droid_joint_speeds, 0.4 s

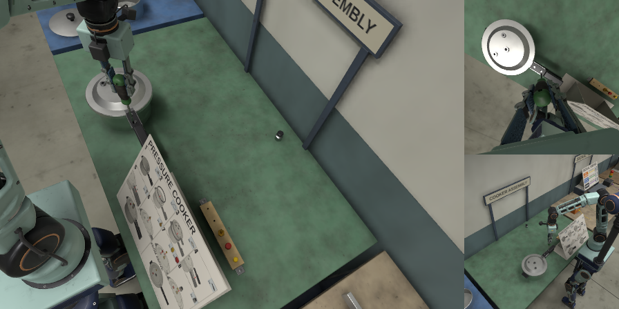R joints -29 9 21 106 -3 65 3, 312 309 1170, -1 0 -100, 74 -67 0, 30. Torso joints 443. Base. Camera 246 -271 1767, 32 39 -86, 86 -49 10

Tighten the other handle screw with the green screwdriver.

[0.18, 0.01, 0.22, 0.01, -0.04, -0.02, -2.09, 0.85, 0.000, 0.000, 0.000, 0.000]
